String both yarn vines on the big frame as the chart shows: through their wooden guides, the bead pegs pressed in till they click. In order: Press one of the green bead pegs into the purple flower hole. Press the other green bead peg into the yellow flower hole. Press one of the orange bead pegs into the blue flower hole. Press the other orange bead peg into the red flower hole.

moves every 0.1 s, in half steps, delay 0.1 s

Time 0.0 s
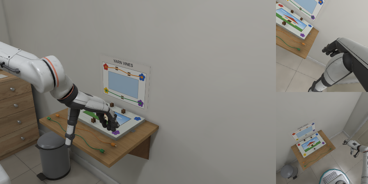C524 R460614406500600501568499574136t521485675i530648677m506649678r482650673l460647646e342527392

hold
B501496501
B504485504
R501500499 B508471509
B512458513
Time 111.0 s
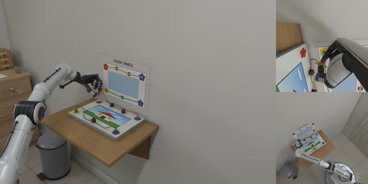C524 R440651573568572489526490596002t526549654i526581657m509564589r485561579l468559572e387618444

Rm500500501r500500501
R500490500501498501500
R499474501508494503500
R498452504515488505500
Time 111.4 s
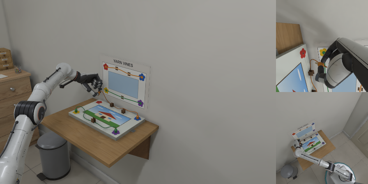C524 R440650573568573490526490596003t526549655i526581657m509564590r486561580l468559573e387618444

R497430508522482507500t501505498i501495498
R495420513526480508500t501506497i501494497
R492418515531478510500t501507497i501493497r500500499
R486422521531478513500t501508497i502492496m500500499
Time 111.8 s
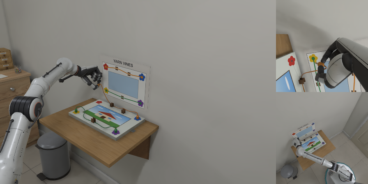C524 R439635577564576511514474596003t526549654i526581657m509564590r486561580l468559573e389609436

R476426524529480514500i502491496
R472436528526482514500t501509496
R472452526521486514500
R479468519514490509500
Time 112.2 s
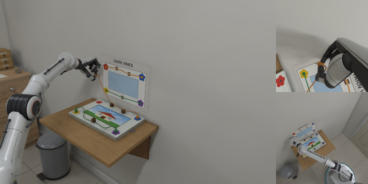C524 R433621585554577534504457590002t526549654i526581657m509564589r486561580l468559573e391604430

R490484507
hold
Rt501507497i501492496l501500499
Rt500504498i500495497
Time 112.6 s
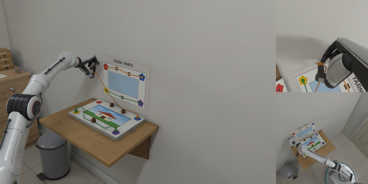C524 R431618587551577539503453588002t526549654i526581657m509564589r486561580l468559573e391604430

R503498494t500503499i500496498l501500500
R518496484496500493500m500500501
R535494473491498487500r500500501
R544492471487496482500
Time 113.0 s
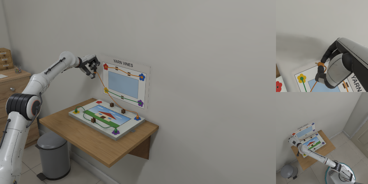C524 R434618585554576538501455589003t526548655i526581657m509564589r486561579l469559572e391603429

R545496475485494481500
R546500488481490479500t501505498i501495498
R545508497478488479500t501506497i501494497r499500499
R533532500485492487500t500507497i501493497
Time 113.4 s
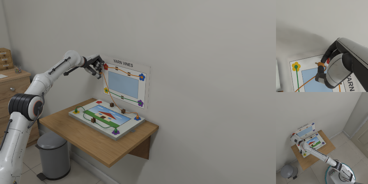C524 R443617581562572533491465593003t526548655i526581657m509564590r486561580l469559572e394603429

R513552499493496495500t500508497i501492496m500500499
R504562496496500498500t501509497
R502564496t501506498i501494497r500501499
R497564494497502500500t501505499i501495498
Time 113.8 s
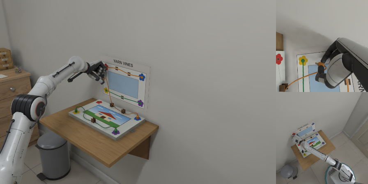C524 R447630581565570529485474595002t526549654i526581657m509564589r485561580l469559572e395604430

R495558491494506500500t501504499
R486552488490518501500t500505498
R480544483487530501500t500505498
R475534482486536499500t500506498
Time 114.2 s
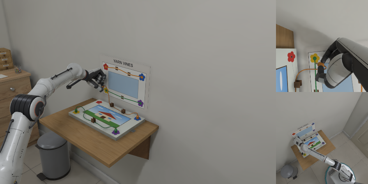C524 R446641579566572522491478597003t526548655i526581657m509564589r485561579l469559572e394605431

R477528480486536499500t501507497i501494496
R477530480486536499500i501493496
R481528482487534498500t501508497i501492496
R486516488492520500500t501509496i502491496
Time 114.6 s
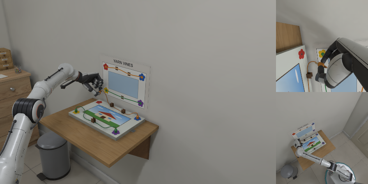C524 R441650574568573494520489597002t526549654i526581657m509564589r485561579l469559572e389613440

hold
hold
Rt501506498i501494497
Rt500504499i500496498
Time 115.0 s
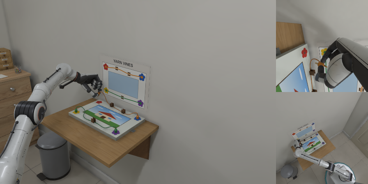C524 R440652573568573489525491596002t526549654i526581657m509564589r485561579l469559572e387619444

Rm500500501
Rr500500501
hold
hold
R492514500496492490500
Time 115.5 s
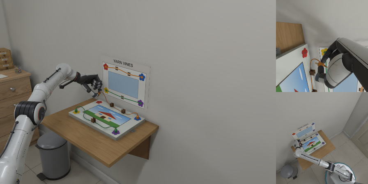C524 R440652573568572488525492596003t526548655i526581657m509564590r486561580l469559572e387619445

R481532506492482480500
R481540517491478478500t501505498i501495498
R489538526492480480500t501504498i501496498
R499532531495484486500
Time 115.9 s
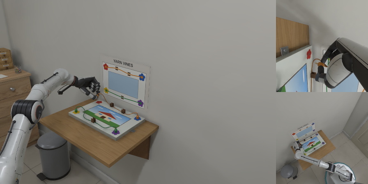C524 R438657575577564493514494599003t526549655i526581657m509564590r486561580l469559572e385617443

R506524533499488490500t501505498i501495497
R511516530499490493500t500505498r500500499
R509512524499492493500i501494497
R504506513t500506497
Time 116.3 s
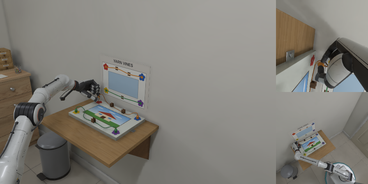C524 R438663582582557498505496600003t526548655i526581657m509564590r486561580l469559572e386622447

Rt501506498m500500499
R501496499501498501500t500504498i500496498
Rm500499500
hold
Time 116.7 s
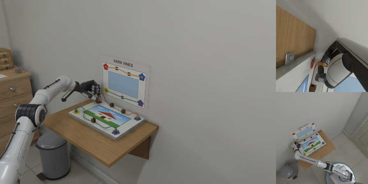C524 R439664585584555500502496600003t526549654i526581657m509564589r486561580l469559572e386624448

Rm500500501
R497500497502500496500
R495506494501500486500t501504499m500500501r500500501l501500501
R492508494501498480500
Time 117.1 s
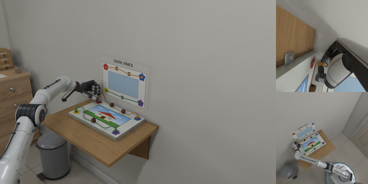C524 R439664585584554501502496600003t526548654i526581657m509564590r486561580l469559572e386623448

R494506497502498487500
R500502497502500496500t500505498i501495498r500500499
Rm500500499l500500499
R500500497t500504499i500497499l501500500
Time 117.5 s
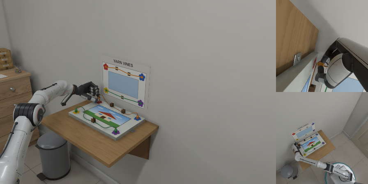C524 R438666585589546502501495600003t526548655i526581657m509563590r486561581l469559573e384623447

R500500497m500500501r500499501
R500502497l501499502
Ri501496498m500500502
R497500497
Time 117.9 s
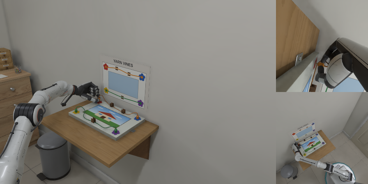C524 R438666585589546502501495600003t526548655i526581657m509563591r486560581l469559573e384623447

hold
R497500497
hold
Rt501504498
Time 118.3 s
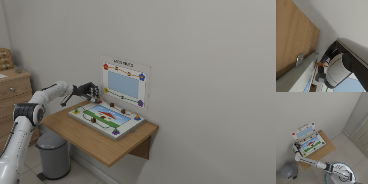C524 R438666585589546502501495600003t525548655i526581657m509563592r486560582l469558574e384623447

Rt501505498i501495498m500500499l500501499
Rt501506498i501494497r499501499
Rt501507497i501493496m500500498r499501498l500501499
Rt501508497i501492496
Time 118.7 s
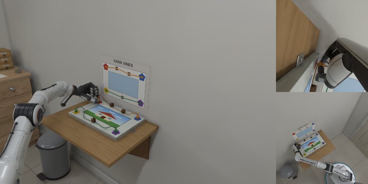C524 R438667585589546502501495600002t526549655i526581657m509563591r486560581l469559574e384623447

R503498497t501507497i501493497m500501499l500500499
Rt501505498i501495498m500501499
R503498497t501503499i501496499m499500500l501500500
Rt501504499i501496498m500500501
Rt501505498i501495497
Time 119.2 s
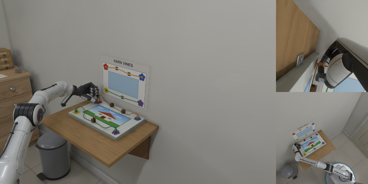C524 R438667585589546502501495600003t526549654i526581657m509564589r485561580l468559572e384623447

Rt501506498i501494497m501500500
Ri501493497m500500499
Rt502510496i502490495m500499500
Rt502517492i503483491m500499501r500500501l501499501
Rt503522489i504480488m500500501l501500501
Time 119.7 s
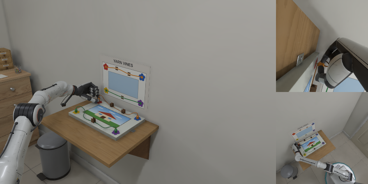C524 R438667585589546502501495600002t526549654i526581657m509564590r485561580l469559573e384623447

R501500499m500501500r500500499
Rt503519491i504482490m500501499l500501499
R500502497t502517492i503484491m500500498r500501498
Rt503519491i504482490
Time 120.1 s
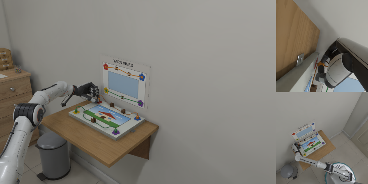C524 R438667585589546501501495600001t526550654i526580656m509564590r485561580l469559573e384623447

R501502499t503521490i504480489
R501504499i504479488
hold
R502506496t504522489
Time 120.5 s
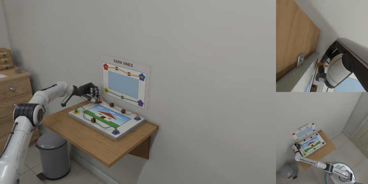C524 R438667585589546502501495600001t525550654i527580656m510564588r486562579l468560572e384623447

R502504496
hold
hold
R500502497t502514494i501486493
